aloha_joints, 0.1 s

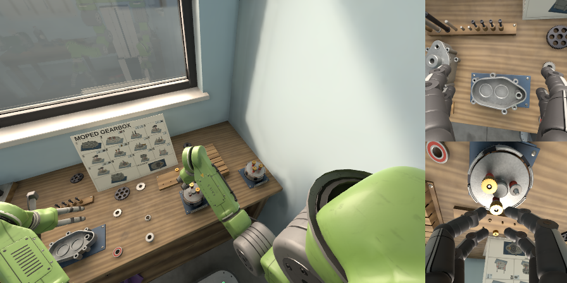R joints -13 -25 67 71 141 117 49, 510 -97 112, 29 8 -95, -25 97 1, 25, tips 18 -21 147, 18 20 147, -18 20 147, -18 -20 147. L joints 26 -29 82 62 147 110 -151, 511 393 165, 40 14 -91, 3 -99 -15, 126, tips 18 74 147, 18 -74 147, -18 -74 147, -18 74 147. Torso joints 791. Base. Camera 106 -32 779, 64 -28 -72, -41 -91 0
[0.449, -0.503, 1.427, 1.086, 2.565, 1.916, -2.633, 1.00, 0.018, 0.074, 0.147, 0.018, -0.074, 0.147, -0.018, -0.074, 0.147, -0.018, 0.074, 0.147, -0.220, -0.433, 1.176, 1.233, 2.468, 2.051, 0.851, 0.20, 0.018, -0.021, 0.147, 0.018, 0.020, 0.147, -0.018, 0.020, 0.147, -0.018, -0.020, 0.147, 0.791, 0.000, 0.000, 0.000]

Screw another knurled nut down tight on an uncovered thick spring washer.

[0.448, -0.502, 1.426, 1.085, 2.565, 1.916, -2.632, 1.00, 0.018, 0.074, 0.147, 0.018, -0.074, 0.147, -0.018, -0.074, 0.147, -0.018, 0.074, 0.147, -0.144, -0.414, 1.222, 1.141, 2.611, 2.095, 0.287, 0.20, 0.018, -0.020, 0.147, 0.018, 0.020, 0.146, -0.018, 0.020, 0.146, -0.018, -0.020, 0.146, 0.791, 0.000, 0.000, 0.000]
